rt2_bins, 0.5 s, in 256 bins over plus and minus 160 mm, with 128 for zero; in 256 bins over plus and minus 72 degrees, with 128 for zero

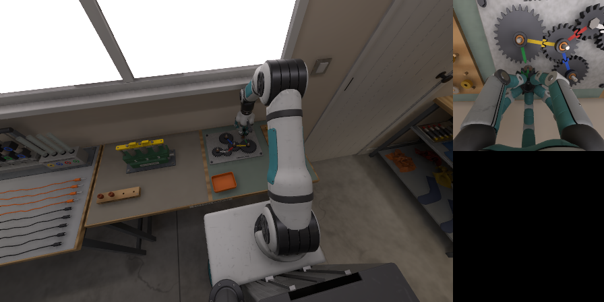R 649 -68 78, 3 0 -100, 84 55 2, 20, tips 0 -19 146, 17 -5 146, 10 14 146, -10 15 145, -18 -5 146. Base. Head -12 56. Camera 13 172 854, 54 -12 -83, -21 -98 0

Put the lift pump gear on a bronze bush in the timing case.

0 128 128 121 128 128 128 247 129 129 127 128 128 128 129 129 128 128 128 128 128 128 128 128 128 128 128 128
